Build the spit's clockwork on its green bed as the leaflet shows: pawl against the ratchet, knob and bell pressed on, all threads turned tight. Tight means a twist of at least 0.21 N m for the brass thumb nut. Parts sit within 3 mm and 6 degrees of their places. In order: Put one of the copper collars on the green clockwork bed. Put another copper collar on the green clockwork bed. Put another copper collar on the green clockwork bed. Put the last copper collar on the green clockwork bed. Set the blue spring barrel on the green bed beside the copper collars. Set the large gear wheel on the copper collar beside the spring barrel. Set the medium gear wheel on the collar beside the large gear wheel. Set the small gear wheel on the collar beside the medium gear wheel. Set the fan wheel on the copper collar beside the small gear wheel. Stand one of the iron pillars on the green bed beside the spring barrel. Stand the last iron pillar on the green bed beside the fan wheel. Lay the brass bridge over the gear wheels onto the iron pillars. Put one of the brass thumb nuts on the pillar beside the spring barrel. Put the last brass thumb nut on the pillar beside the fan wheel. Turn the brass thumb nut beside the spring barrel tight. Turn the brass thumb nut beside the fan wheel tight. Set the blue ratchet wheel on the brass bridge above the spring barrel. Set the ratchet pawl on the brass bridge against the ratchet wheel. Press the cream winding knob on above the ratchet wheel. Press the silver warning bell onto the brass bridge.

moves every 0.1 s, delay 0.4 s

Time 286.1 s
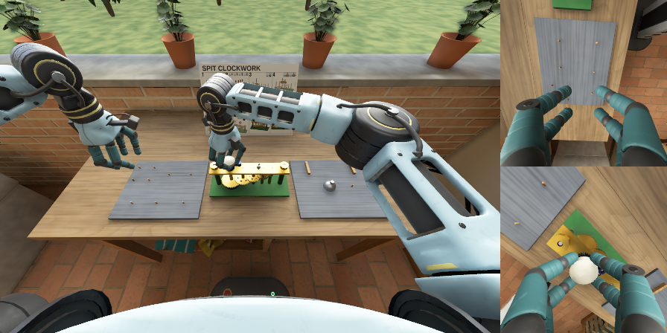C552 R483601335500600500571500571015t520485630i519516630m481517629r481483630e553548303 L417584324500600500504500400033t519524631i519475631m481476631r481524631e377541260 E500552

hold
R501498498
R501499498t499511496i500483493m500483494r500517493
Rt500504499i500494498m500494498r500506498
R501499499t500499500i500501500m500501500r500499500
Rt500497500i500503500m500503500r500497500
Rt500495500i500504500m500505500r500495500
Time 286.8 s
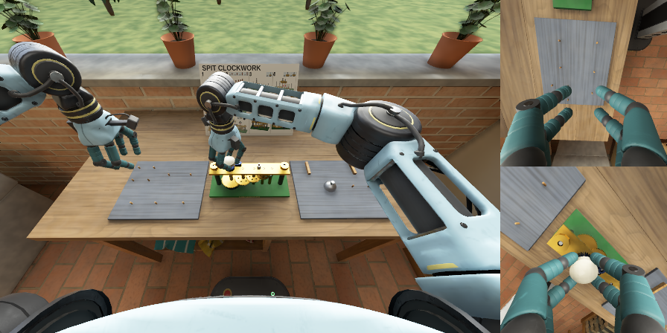C552 R483600334500600500571500571015t520485630i519516630m481517630r481483630e553548303 L417584324500600500504500400033t519524631i519475631m481476631r481524631e377541259 E500552

Rt499490500i500508500m500509500r500491500
Rt499490500i500509500m500510500r500491500
Rt499494501i500506501m500504501r500495501
hold
hold
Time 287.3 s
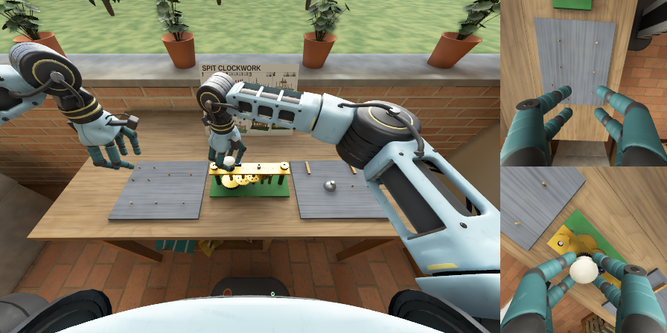C552 R483601334500600500571500571021t520482630i519519631m481520630r481481630e553548303 L417584324500600500504500400033t519524631i519475631m481476631r481524631e377541260 E500552

hold
Ri500499500
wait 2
R501489499
R502479499t500505500i500494500m500495500r500506500
R505472498
R512473497500501500500t500505500i500494500m500495500r500506500
